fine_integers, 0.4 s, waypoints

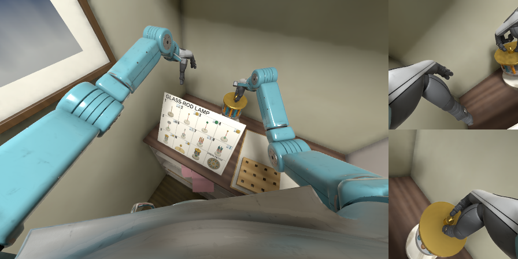R 600 -306 233, 6 15 -99, 95 -30 1, 16, tips 16 24 124, 16 68 125, 7 44 65. L 656 -57 355, 10 -11 -99, -80 58 -15, 96, tips 15 12 123, 21 -106 124, 4 -106 125. Base. Camera 99 -10 701, 57 -8 -82, -14 -99 0
60048,-30581,23326,-24603,-18017,-2102,1636,1562,2446,12408,1555,6751,12520,683,4413,6523,65563,-5701,35538,-14027,27554,-2277,9600,1518,1198,12310,2120,-10566,12424,409,-10620,12530,0,0,0

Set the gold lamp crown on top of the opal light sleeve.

59416,-31503,25326,-24602,-18020,-2098,2285,1513,1802,12412,1550,7055,12503,663,4311,7318,65512,-5757,35519,-14027,27554,-2276,9600,1517,1197,12310,2120,-10566,12424,410,-10619,12530,-2,6,0
